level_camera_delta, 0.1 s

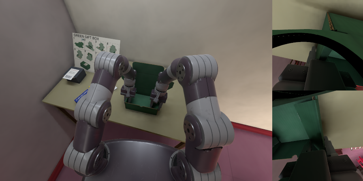R 124 656 361, -12 96 -24, 96 5 -26, 44. L -62 686 417, -12 95 -28, 97 6 -23, 17. Base. Head 6 53. Camera 711, 0 80 60, 100 0 0

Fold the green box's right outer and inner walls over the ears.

R496501503501499499496 L502503499499500502498 B500500500
